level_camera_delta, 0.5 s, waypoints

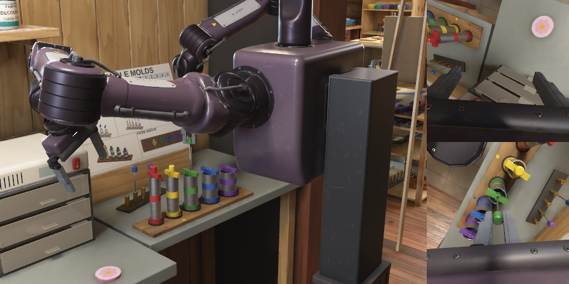R -70 430 1446, 0 100 3, -99 0 12, 14. L -296 415 1159, 24 91 33, -47 41 -78, 110. Base. Camera 654, 0 29 96, 100 1 0

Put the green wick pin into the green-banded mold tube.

R500555500500500500486 L500500500 B500500500
